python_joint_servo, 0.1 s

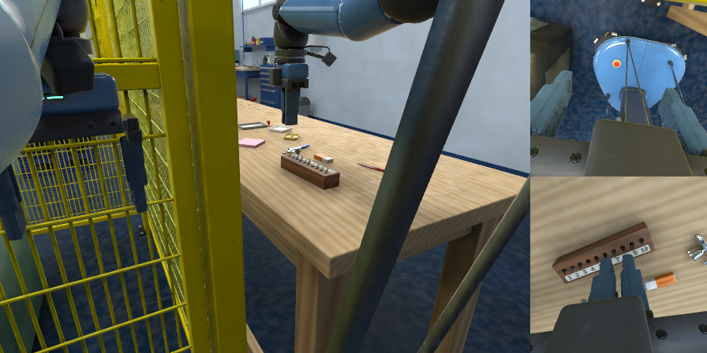R joints 4 36 60 0 -96 -82, 644 -256 134, 0 0 -100, 98 -22 0, 10. L joints -8 -11 125 0 -114 8, 348 176 137, 0 0 -100, 0 -100 0, 94. Torso joints 815. Camera 19 154 273, 82 -45 -35, -48 -87 -1
right.servo_j([0.071, 0.636, 1.045, 0.000, -1.680, -1.424])
right.gripper.move(0.010)
left.servo_j([-0.148, -0.198, 2.183, -0.001, -1.985, 0.147])
left.gripper.move(0.094)
torso.move(0.815)

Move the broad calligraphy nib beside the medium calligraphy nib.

right.servo_j([0.082, 0.712, 0.909, 0.001, -1.621, -1.574])
